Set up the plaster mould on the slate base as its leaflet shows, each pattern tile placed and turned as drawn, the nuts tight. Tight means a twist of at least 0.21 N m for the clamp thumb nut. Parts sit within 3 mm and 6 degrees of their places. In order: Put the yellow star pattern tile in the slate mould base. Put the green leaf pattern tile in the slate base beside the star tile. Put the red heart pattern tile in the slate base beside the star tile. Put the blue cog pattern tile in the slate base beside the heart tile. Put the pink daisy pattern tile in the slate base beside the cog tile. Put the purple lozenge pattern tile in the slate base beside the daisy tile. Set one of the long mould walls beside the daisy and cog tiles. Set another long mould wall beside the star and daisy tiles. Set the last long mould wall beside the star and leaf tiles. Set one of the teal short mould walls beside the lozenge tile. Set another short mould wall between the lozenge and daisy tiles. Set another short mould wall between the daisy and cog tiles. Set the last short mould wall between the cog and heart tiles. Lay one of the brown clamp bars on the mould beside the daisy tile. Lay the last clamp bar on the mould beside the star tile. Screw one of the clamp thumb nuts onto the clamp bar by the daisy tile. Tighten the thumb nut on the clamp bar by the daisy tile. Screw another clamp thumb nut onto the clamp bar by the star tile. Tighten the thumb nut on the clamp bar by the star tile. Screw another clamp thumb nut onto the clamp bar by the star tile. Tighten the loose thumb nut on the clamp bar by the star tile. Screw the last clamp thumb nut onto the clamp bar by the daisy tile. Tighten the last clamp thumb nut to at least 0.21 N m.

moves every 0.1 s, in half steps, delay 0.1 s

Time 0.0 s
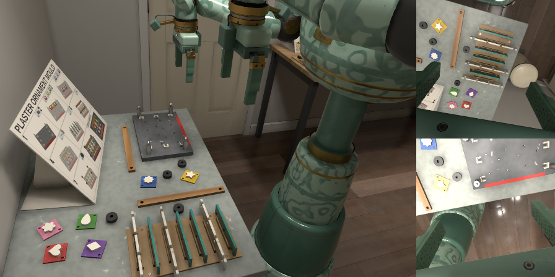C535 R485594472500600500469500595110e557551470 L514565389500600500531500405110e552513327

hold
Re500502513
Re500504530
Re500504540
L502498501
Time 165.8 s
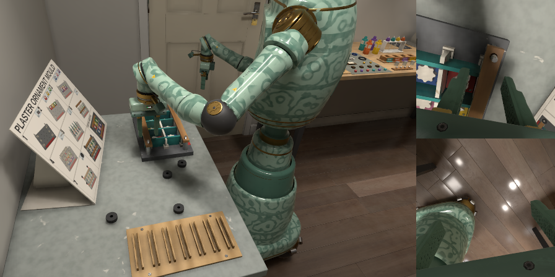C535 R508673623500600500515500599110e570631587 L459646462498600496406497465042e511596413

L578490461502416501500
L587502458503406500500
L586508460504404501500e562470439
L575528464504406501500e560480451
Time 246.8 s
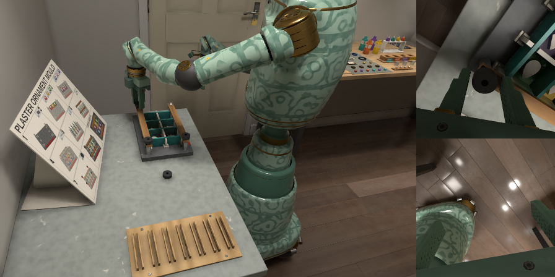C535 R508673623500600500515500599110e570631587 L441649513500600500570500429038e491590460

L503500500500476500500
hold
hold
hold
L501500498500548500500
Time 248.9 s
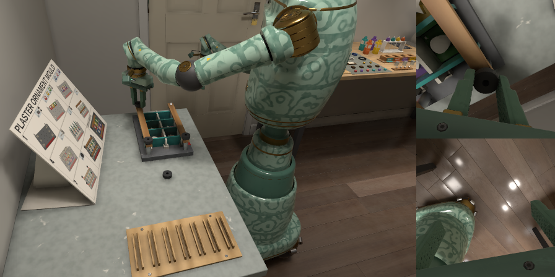C535 R508673623500600500515500599110e570631587 L441649513500600500417500556028e492591461

L498500496500614500500
L498500496500614500500
L498500496500616500500
L498500496500616500500
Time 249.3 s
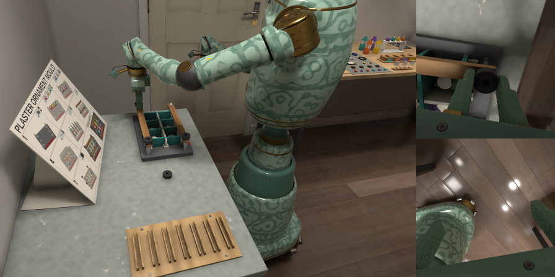C535 R508673623500600500515500599110e570631587 L441649513500600500489500599028e492591461

L497500498500616500500
L498500499502614501500e496494495
L498500499502610501500
L498500499500580500500
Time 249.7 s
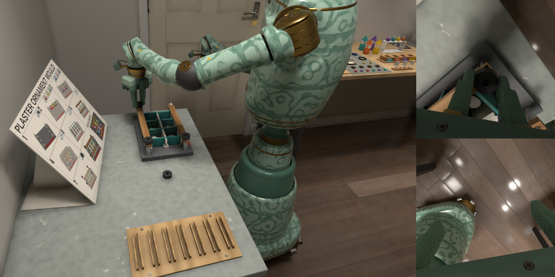C535 R508673623500600500515500599110e570631587 L441649513500600500568500573028e492591461

L498500499500548500511
L498500499500522500500
hold
L502498501
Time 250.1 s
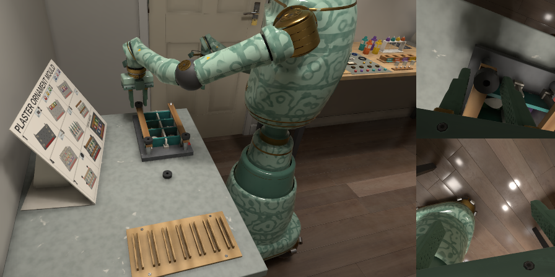C535 R508673623500600500515500599110e570631587 L441649513500600500592500539039e491590461

L502498501502492501500
L500498500500450500500
L501500498500406500500
L502498501500388500500
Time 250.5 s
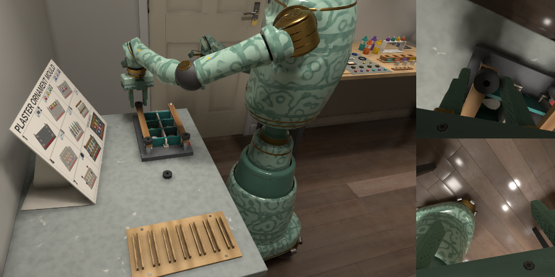C535 R508673623500600500515500599110e570631587 L441649513500600500585500553039e491590461

L500500500500384500500
L500498500500382500500
L501500498500382500500
L501500498498384499500
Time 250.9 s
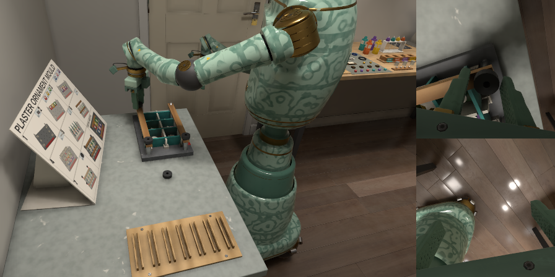C535 R508673623500600500515500599110e570631587 L441649513500600500515500599039e492591461

L500498500498384499500
L502498501499384502500
L503498500499384502500
L501500498498382499500
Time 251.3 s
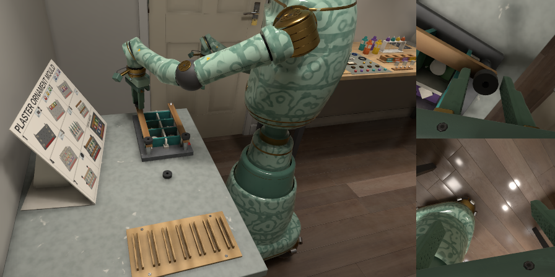C535 R508673623500600500515500599110e570631587 L441649513500600500433500575039e492591461

L500500500500382500500
L500498500500384500500e497494498
L501498498500384500500
L500498500500382500500
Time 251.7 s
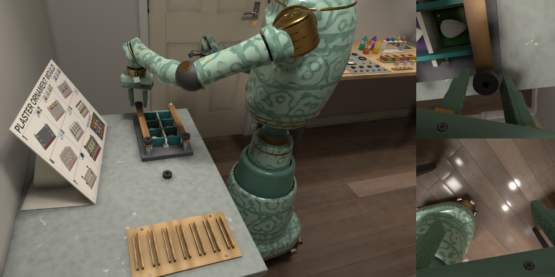C535 R508673623500600500515500599110e570631587 L441649513500600500400500496039e492591461

L502500501500384500500
L502500501500384500500
L501500498500384500500
L501498498500382500500
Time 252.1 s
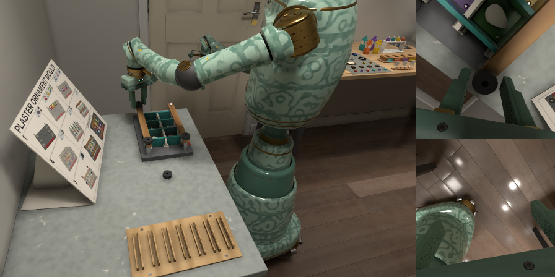C535 R508673623500600500515500599110e570631587 L441649513500600500440500420039e492591461

L500498500500384500500
L500500500500384500500
L500500500500384500500
L500498500500382500500
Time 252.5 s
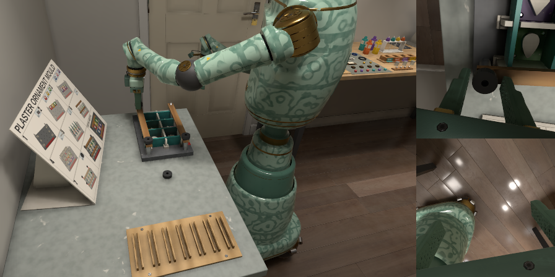C535 R508673623500600500515500599110e570631587 L441649513500600500523500403039e492591461

L500498500500390500461e496496495
L501500498500432500500
L501500498500476500500
hold
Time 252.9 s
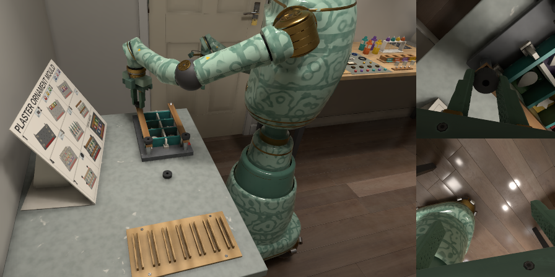C535 R508673623500600500515500599110e570631587 L441649513500600500582500443028e491590460

hold
hold
L503500500500548500500
L503500500500596500500
L503500500501614498500
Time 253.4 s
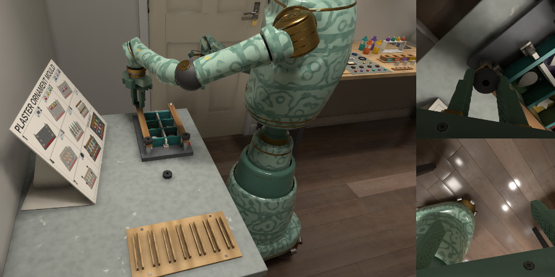C535 R508673623500600500515500599110e570631587 L441649513500600500575500434028e491590460

L503500500501616498500
L503500500500616500500
L503500500501614498500
L502500497501616498500
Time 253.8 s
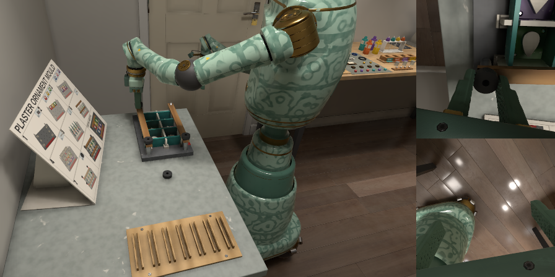C535 R508673623500600500515500599110e570631587 L441649513500600500499500400028e491591461

L502500497500616500500
L502500497501614498500
L502500497501614498500
L502500497500616500500
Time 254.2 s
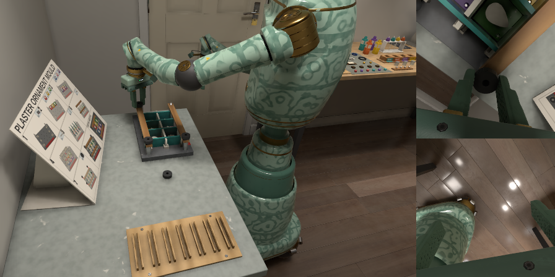C535 R508673623500600500515500599110e570631587 L441649513500600500424500435028e491591461

L501500496500616500500
L501500496500614500500
L501500496500616500500
L501500496500616500500
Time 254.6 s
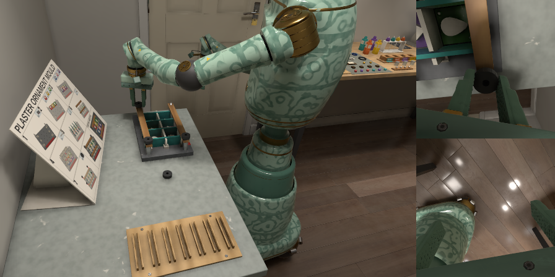C535 R508673623500600500515500599110e570631587 L441649513500600500401500516028e492591461

L499500494500616500500
L498500496500614500500
L498500496500616500500
L498500496500616500500
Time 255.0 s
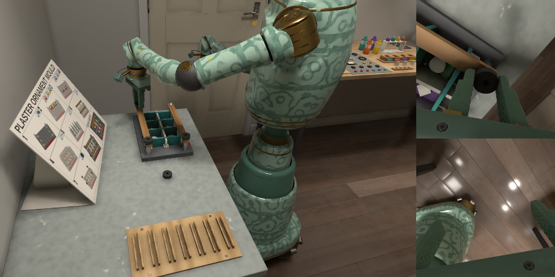C535 R508673623500600500515500599110e570631587 L441649513500600500448500585028e492591461

L498500496500616500500
L498500496500616500500
L497500498500616500500
L498500499500614500500
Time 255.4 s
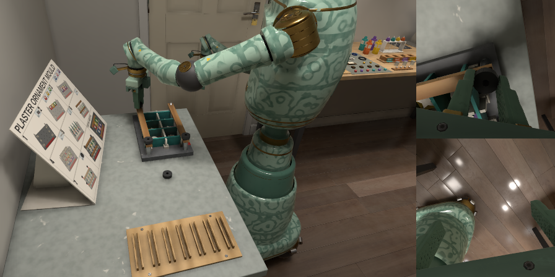C535 R508673623500600500515500599110e570631587 L441649513500600500532500595028e492591461

L498500499500610500500e498494496
L498500499500582500500
L498500499500546500511
L498500499500520500500
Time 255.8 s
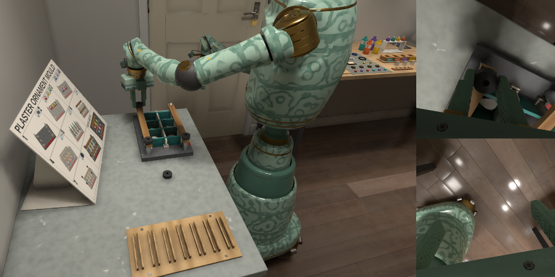C535 R508673623500600500515500599110e570631587 L441649513500600500588501547028e491591461

hold
L502498501
L502498501500492500500
L502498501500452500500
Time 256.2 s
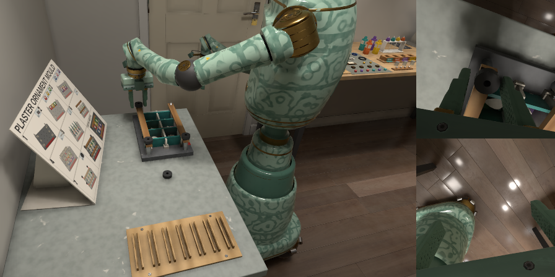C535 R508673623500600500515500599110e570631587 L441649513500600500592500539039e491591461

L500498500500408500500
L500500500500386500500
L501500498500382500500
L503500500500380500500
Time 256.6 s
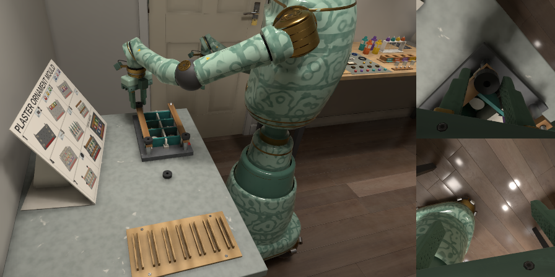C535 R508673623500600500515500599110e570631587 L441649513500600500557500582039e491591461

L500498500500382500500
L500498500499384502500
L500498500499382502500
L501500498500382500500
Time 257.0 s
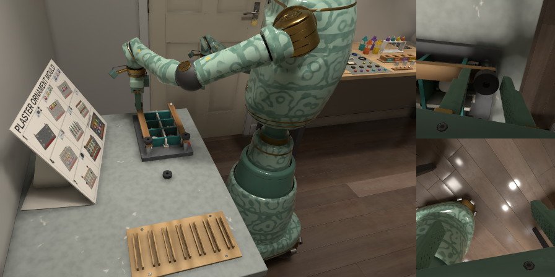C535 R508673623500600500515500599110e570631587 L441649513500600500472500596039e492591461

L501500498500382500500
L501500498498384499500
L502498501498384499500e499494502
L502498501500382500500
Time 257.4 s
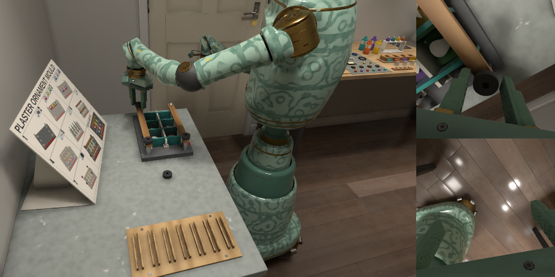C535 R508673623500600500515500599110e570631587 L441650513500600500408500539039e492591461

L500498500500382500500
L500500500500382500500
L500498500500382500500
L503500500500384500500
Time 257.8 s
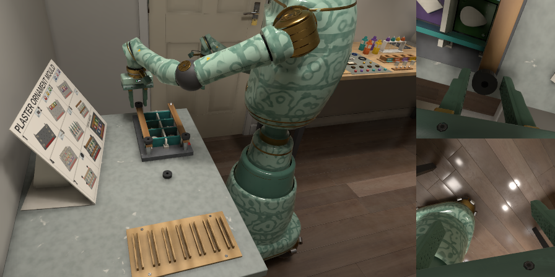C535 R508673623500600500515500599110e570631587 L441649513500600500412500453039e491591461

L501500498500382500500
L500498500500382500500
L500498500500384500500
L502500501500384500500e497494498
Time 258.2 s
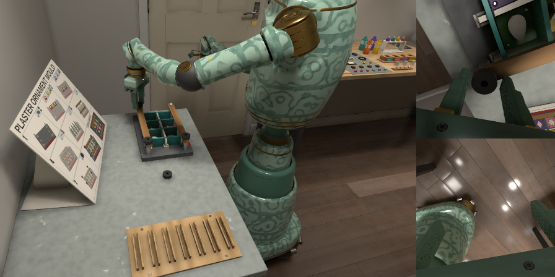C535 R508673623500600500515500599110e570631587 L441649513500600500480500402039e492591461

L501500498500384500500
L501498498500382500500
L503500500500390500461
L500500500500432500500
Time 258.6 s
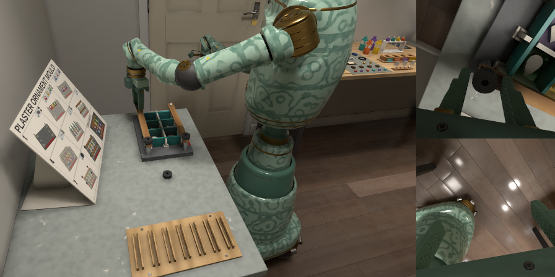C535 R508673623500600500515500599110e570631587 L441649513500600500563500422039e491590460

L500498500500476500500
hold
hold
hold
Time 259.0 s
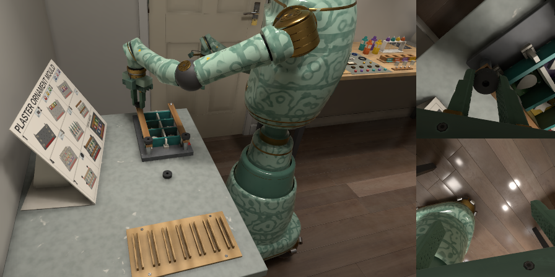C535 R508673623500600500515500599110e570631587 L441649513500600500584500445028e491591460

L500498500500548500500
L500498500500596500500
L501498498500612500500
L501498498500614500500
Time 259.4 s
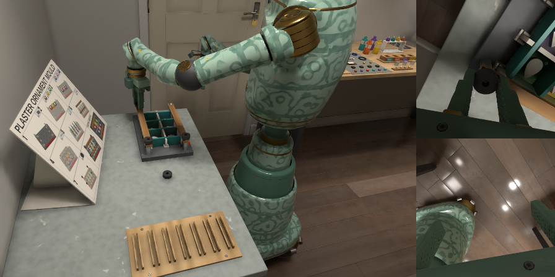C535 R508673623500600500515500599110e570631587 L441649513500600500550500413028e491591461

L501498498500614500500
L501498498500614500500
L501498498500616500500
L501498498500612500500
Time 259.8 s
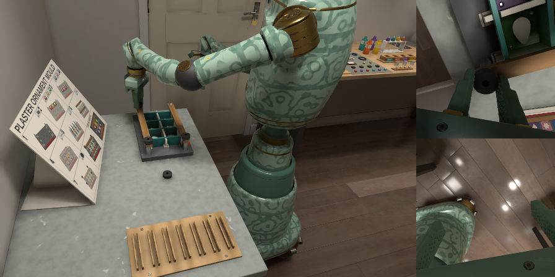C535 R508673623500600500515500599110e570631587 L441650513500600500467500406028e492591461

L501498498501614498500
L500498497501614498500
L500498497500614500500
L501498496500614500500
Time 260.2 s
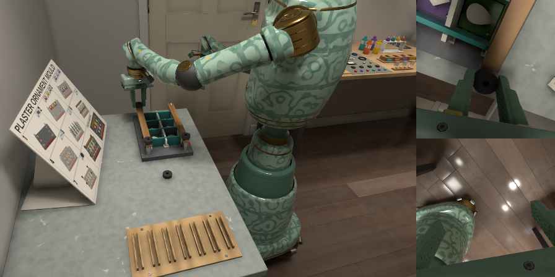C535 R508673623500600500515500599110e570631587 L441650513500600500407500464028e492591461

L500498497500614500500
L500498497500616500500
L500498497500614500500
L500498497500614500500
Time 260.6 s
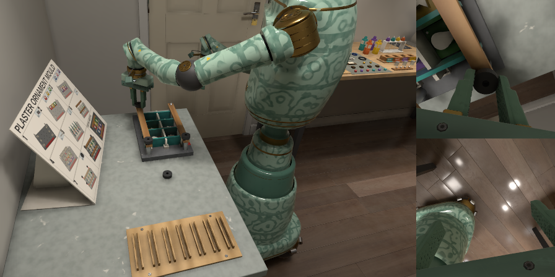C535 R508673623500600500515500599110e570631587 L441650513500600500412500547028e492591461

L498498496500614500500
L498498496500614500500
L498498496500614500500
L498498496500614500500
